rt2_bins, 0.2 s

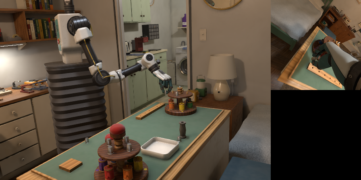R 459 -371 97, 0 0 -100, 57 -82 0, 13, tips 15 33 124, 24 60 126, 6 61 125, -10 41 59, -21 40 54. Base. Camera -271 -1670 479, 37 90 -24, 92 -39 -7

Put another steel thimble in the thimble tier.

0 137 101 149 128 128 154 255 128 128 128 128 128 128 128 128 128 128 128 128 128 128 128 128 128 128
